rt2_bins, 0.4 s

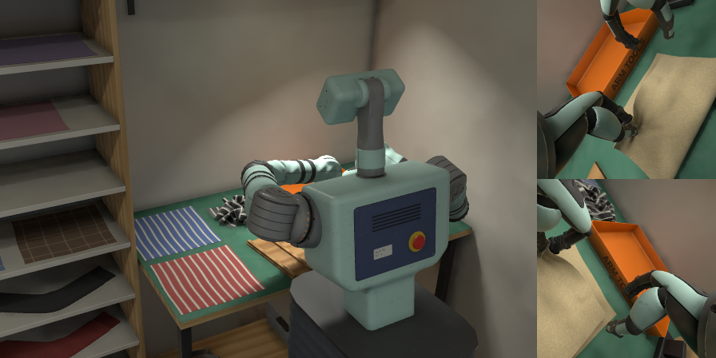R 522 -313 80, -10 -5 -99, 96 24 -11, 51, tips 12 7 104, 18 71 105, 4 71 105. L 483 -175 50, -23 6 -97, -94 24 24, 0, tips 12 -33 105, 19 -41 105, 4 -37 105. Base. Camera -899 811 1013, 78 -44 -44, -49 -87 2

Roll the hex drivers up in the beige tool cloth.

0 128 128 128 128 128 128 93 128 128 128 128 128 128 128 128 128 129 128 128 128 128 128 179 125 164 139 131 96 137 127 98 134 128 128 128
